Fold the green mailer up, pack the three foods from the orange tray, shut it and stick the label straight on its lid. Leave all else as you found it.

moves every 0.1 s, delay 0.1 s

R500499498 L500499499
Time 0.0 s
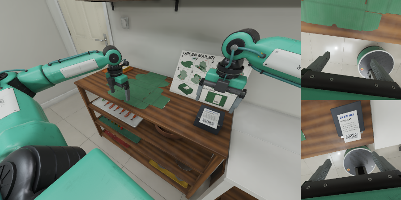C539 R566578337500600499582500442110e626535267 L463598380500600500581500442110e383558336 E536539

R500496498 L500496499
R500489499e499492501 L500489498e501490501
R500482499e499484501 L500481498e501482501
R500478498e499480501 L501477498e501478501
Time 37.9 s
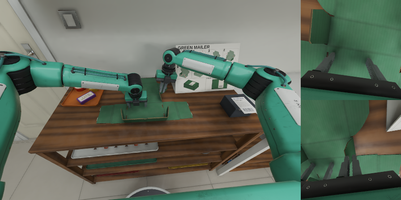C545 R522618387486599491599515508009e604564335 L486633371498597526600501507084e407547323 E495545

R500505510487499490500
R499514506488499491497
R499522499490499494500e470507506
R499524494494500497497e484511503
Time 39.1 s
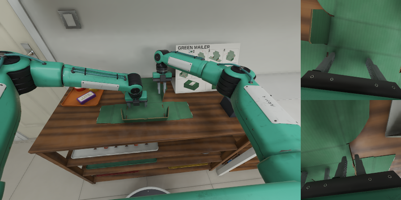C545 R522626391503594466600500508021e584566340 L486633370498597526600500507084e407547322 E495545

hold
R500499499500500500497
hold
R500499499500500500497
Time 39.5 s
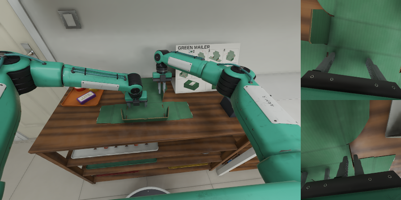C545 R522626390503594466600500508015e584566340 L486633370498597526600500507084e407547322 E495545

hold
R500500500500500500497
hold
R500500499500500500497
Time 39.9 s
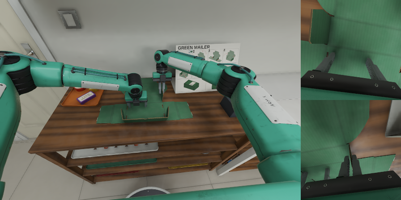C545 R522626391503594466600500508009e584566340 L486633370498597526600500507084e407547322 E495545

hold
hold
hold
R500495495
R501491490
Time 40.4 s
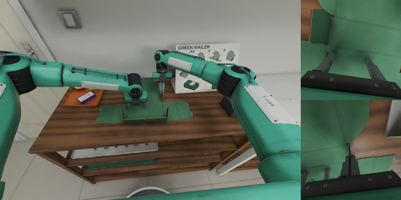C545 R522626390503594466600500508003e584566340 L486633370498597526600500507084e407547322 E495545

R501488486
R501488484500500500500
R500490485506500501500
R499493488513499501500
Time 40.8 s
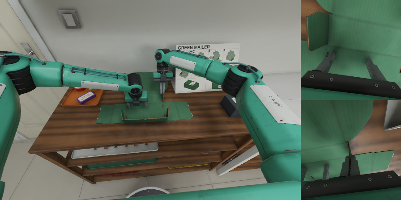C545 R523622385503595469600499507003e592564338 L486633370498597526600500506085e407547322 E495545

R499494489517499501500e526489493
R499495489517500502500
R499496488517500502500
R499497488517499502500
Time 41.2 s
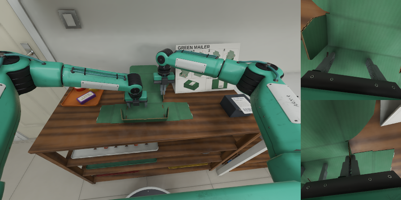C545 R523621382501600493600500507003e603560335 L486633370498597526600500505085e407547322 E495545

R499498488518499502500
R499499489517500501500
R499500489517500501500
R499501488517499502500
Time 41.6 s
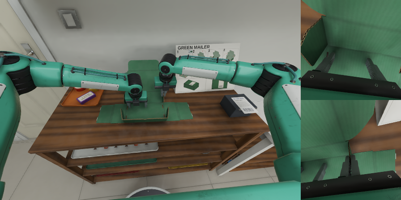C545 R523620378499598521600499507003e611559332 L486633370498597526600500505085e407547323 E495545

R499503488517499502500
R499504488517499501500e510502495
R499505489517499501500e508504496
R499506490517499501500e507507497
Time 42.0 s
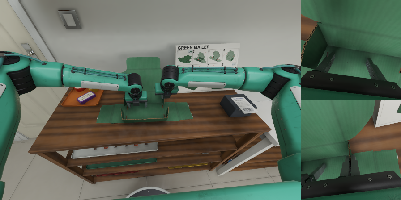C545 R524621374497589546600500508003e616560329 L486633370498597526600500505085e407547323 E495545

R499508490517499502500e505511497 Le501506501
R499509491517499502500
R499511491517499501500
R499511492516499501500 L498504499501498500480
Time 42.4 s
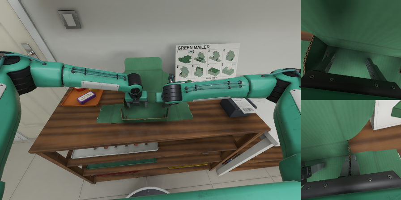C545 R524622371495573568600500508003e618564329 L486633371498597526600500506085e407547323 E495545

R499509495510499501500 L496489492506498500500
L493472484511499500472
L490458479515500501500e483468486
R499502499499500500500 L487459477515500501497
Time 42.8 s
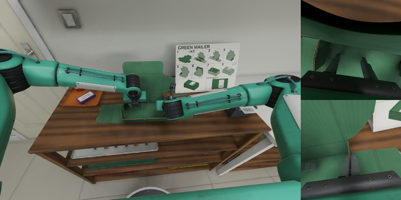C545 R524624368494564577600500508003e618567327 L485627367497594534600500507045e404543320 E495545

L478469476515499501500
L469482477515499501500
L471499485513500503500
L480513494511500504500e492508498
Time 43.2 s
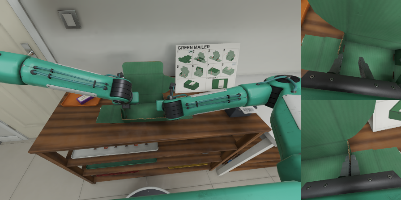C545 R524624368494564577600500508003e618568328 L474614357495582557600501507042e391534312 E495545

R500502500 L490522502509500504500e503513506
L496524505507500504497e508516510
L499515504
L500506501
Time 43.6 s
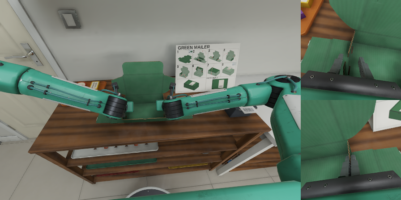C545 R524624368494564577600500508003e618568328 L470623357491575566600506508039e393539314 E495545

hold
hold
hold
hold
L499505500500501500483
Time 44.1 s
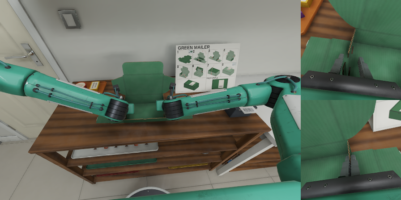C545 R524624368494564577600500508003e618568328 L470624358491574566600506508039e393540314 E495545

L497510500500501500475
L498510500
L499507501
L500504505
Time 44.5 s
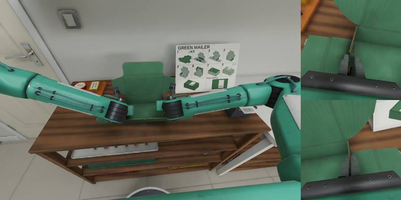C545 R524624368494564577600500508003e619568328 L469627358491574566600506507014e393543315 E495545

L500503509
L499503512e504500502
L499504513501500500497
L499505514
